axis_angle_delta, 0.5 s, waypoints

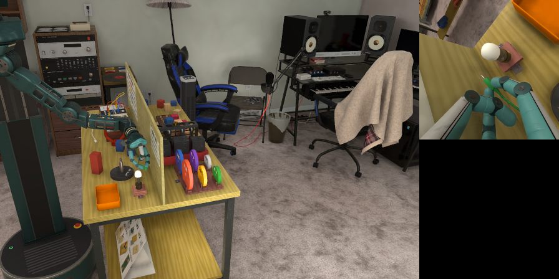R 501 452 932, 63 2 -78, -78 -2 -63, 20, tips 0 29 103, 11 6 153, -11 7 153. Base. Camera 1860 -68 1792, -75 49 -45, 54 84 3

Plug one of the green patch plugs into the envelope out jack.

position: -15.8 2.9 12.3; rotation: 0.92 0.00 0.40 10.2; gripper: 0.5; thumb: 0.0 0.0 0.0; index: -1.4 -0.8 -0.8; middle: 1.4 -0.8 -0.8
base: 0.0 0.0 0.0
